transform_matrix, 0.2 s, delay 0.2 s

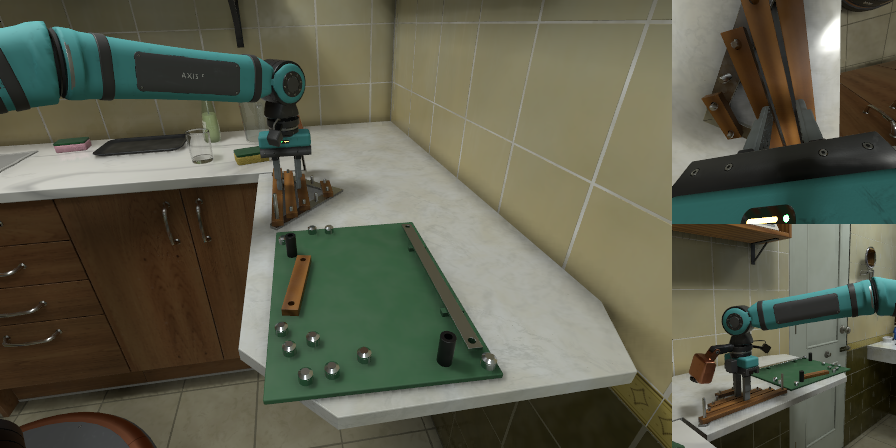R 730 153 942, 0 1 -100, -92 39 1, 33. Camera 424 -580 1270, 44 75 -49, 85 -52 -3
matrix: -0.392 -0.920 -0.004 0.730 -0.920 0.392 0.005 0.153 -0.003 0.006 -1.000 0.942; gripper: 0.033

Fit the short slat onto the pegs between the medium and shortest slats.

matrix: -0.426 -0.905 -0.004 0.718 -0.905 0.426 0.004 0.126 -0.002 0.006 -1.000 1.007
